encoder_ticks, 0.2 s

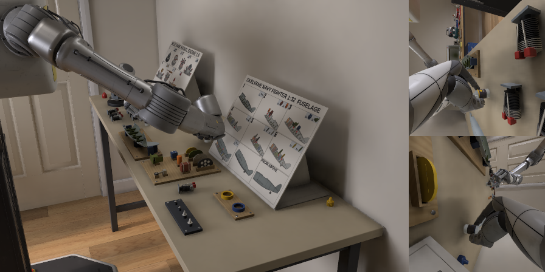R joints 48 45 -75 81 -52 27 45, 628 -48 32, 61 36 -71, -50 86 0, 11, tips 15 30 135, 17 67 137, 7 47 81, -11 43 71. L joints 31 74 -76 105 -32 30 11, 467 225 32, 56 -43 -71, 61 79 0, 12, tips 15 -29 134, 17 -67 136, 7 -47 81, -11 -43 72. Torso joints 788. Base. Camera 87 -1384 597, 34 86 -37, 93 -38 -2
2593,2557,1197,2969,1452,2352,2560,11,15,30,135,17,67,137,7,47,81,-11,43,71,2403,2886,1179,3240,1686,2386,2172,12,15,-29,134,17,-67,136,7,-47,81,-11,-43,72,788,0,0,2048

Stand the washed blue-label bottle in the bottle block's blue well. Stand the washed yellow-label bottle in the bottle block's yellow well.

2593,2557,1197,2969,1452,2352,2559,0,16,37,133,18,59,133,7,47,78,-11,43,69,2403,2887,1179,3240,1686,2386,2172,0,15,-31,135,17,-62,136,6,-47,81,-11,-44,71,788,0,0,2048
